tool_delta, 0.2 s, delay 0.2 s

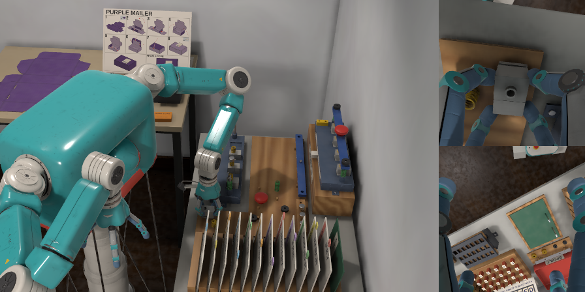R -237 986 890, 0 100 0, 98 0 20, 126, tips 0 -73 123, 72 0 123, 0 72 123, -72 0 123. L -26 1356 1364, 1 100 -1, -74 1 67, 44, tips 0 27 123, 27 0 123, 0 -30 122, -22 0 122. Base. Camera 1388, 1 62 78, 100 -1 0

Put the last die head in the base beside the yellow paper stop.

R500500500 L500499430500500500485t500485494i476500490m500521492r519500490 B500500500
